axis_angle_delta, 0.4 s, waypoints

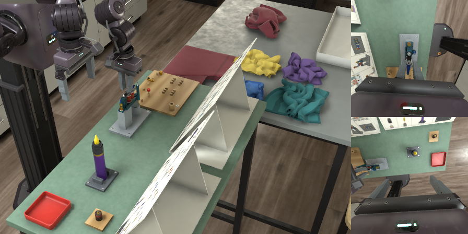R 442 -289 328, 0 0 -100, 0 -100 0, 110. L 437 -45 164, -1 1 -100, -100 6 1, 17. Base. Camera 1134 -1083 1047, -34 69 -63, 90 44 0

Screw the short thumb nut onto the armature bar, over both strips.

right position: 0.0 0.0 0.0
left position: 0.0 -0.1 -0.8; rotation: 0.00 -0.01 1.00 46.9; gripper: 0.7
base: 0.0 0.0 0.0
